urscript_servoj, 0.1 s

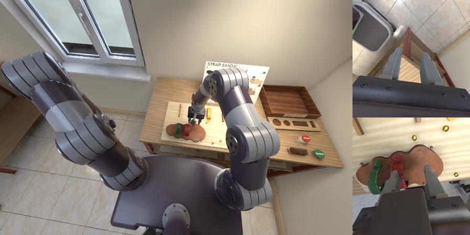R joints -21 36 30 90 0 24 21, 426 -48 115, -1 -1 -100, 0 -100 1, 51. L joints 48 18 30 120 0 12 -105, 253 402 165, 1 1 -100, 84 54 1, 38. Torso joints 789. Base. Camera 8 11 849, 50 7 -86, 14 -99 0
servoj([-0.3641, 0.6350, 0.5233, 1.5689, -0.0028, 0.4269, 0.3682]) # right
rq_move(117) # right
servoj([0.8341, 0.3115, 0.5190, 2.0857, 0.0012, 0.2149, -1.8337]) # left
rq_move(151) # left
set_torso([0.789])
set_base([0.000, 0.000, 0.0000])

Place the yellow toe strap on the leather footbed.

servoj([-0.2500, 0.7286, 0.4794, 1.4591, -0.0110, 0.4848, 0.2605]) # right
rq_move(126) # right
servoj([0.8352, 0.3127, 0.5187, 2.0843, 0.0004, 0.2157, -1.8339]) # left
